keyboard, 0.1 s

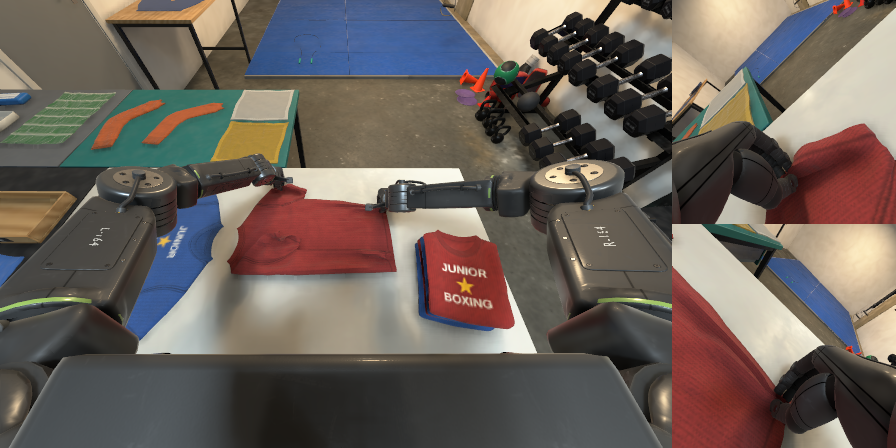R 152 609 457, 0 100 0, -1 0 100, 5, tips 14 34 102, 17 50 104, 4 52 104, -11 49 102, -23 50 92. L -200 609 554, 0 100 0, 0 0 -100, 1, tips 14 -35 102, 17 -48 104, 4 -49 104, -11 -47 103, -23 -49 92. Base. Head 0 57. Camera 621, 0 84 55, 100 0 0

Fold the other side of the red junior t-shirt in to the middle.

R> s1 x5 ring 0 -1 0 L> s1 x1
